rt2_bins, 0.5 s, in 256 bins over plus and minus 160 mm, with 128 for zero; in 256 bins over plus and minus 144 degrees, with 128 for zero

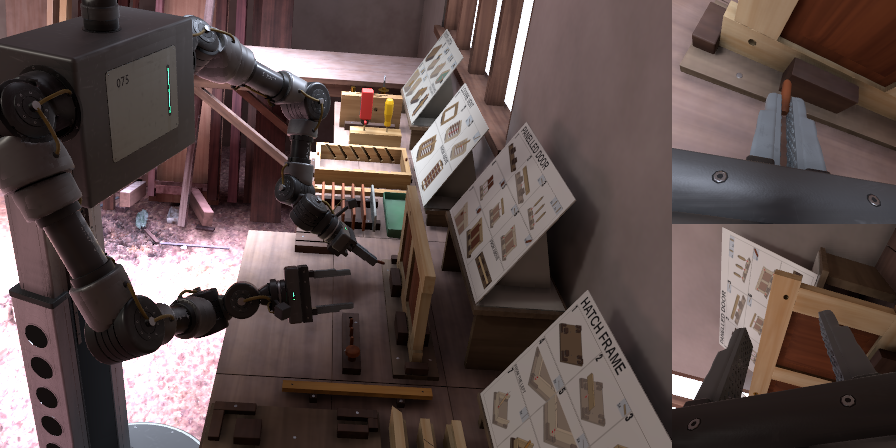R 533 72 219, 87 48 10, 30 -36 -88, 56. L 480 443 67, 79 23 -57, 41 -89 21, 7. Base. Camera 878 -1045 1015, -28 83 -49, 93 36 7

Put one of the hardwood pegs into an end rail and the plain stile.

0 128 128 128 128 128 128 124 137 158 111 140 122 126 254 128 128 128
